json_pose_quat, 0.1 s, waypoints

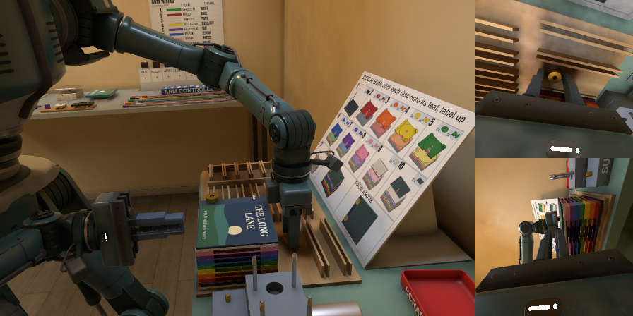R 356 -7 108, 93 36 1, 5 -10 -99, 8. L 520 123 25, 0 0 -100, 36 -93 0, 38. Base. Camera 603 -435 421, -28 88 -39, 96 29 -5
{"right": {"position": [0.356, -0.007, 0.108], "rotation": [0.561, -0.602, 0.367, -0.434], "gripper": 0.008}, "left": {"position": [0.520, 0.123, 0.025], "rotation": [0.002, 0.984, 0.181, 0.001], "gripper": 0.038}, "base": [0.000, 0.000, 0.000]}

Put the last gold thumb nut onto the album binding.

{"right": {"position": [0.357, -0.006, 0.107], "rotation": [0.561, -0.602, 0.369, -0.432], "gripper": 0.009}, "left": {"rotation": [0.002, 0.985, 0.174, 0.000], "gripper": 0.000}}
